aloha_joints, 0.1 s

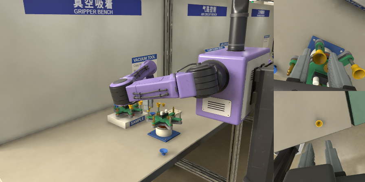R joints 125 128 74 112 -51 -141 52, 247 -605 197, 0 0 -100, -22 -98 0, 24. L joints 76 29 100 102 -61 -117 -58, 461 50 158, 0 0 -100, 18 -98 0, 35. Torso joints 833. Base. Camera -254 926 585, 64 -71 -29, -75 -67 -3
[1.334, 0.500, 1.740, 1.787, -1.069, -2.050, -1.009, 0.37, 2.178, 2.227, 1.294, 1.952, -0.883, -2.453, 0.903, 0.25, 0.833, 0.000, 0.000, 0.000]

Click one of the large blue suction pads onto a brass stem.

[1.342, 0.499, 1.739, 1.786, -1.057, -2.056, -1.005, 0.37, 2.175, 2.229, 1.294, 1.964, -0.880, -2.451, 0.908, 0.25, 0.833, 0.000, 0.000, 0.000]
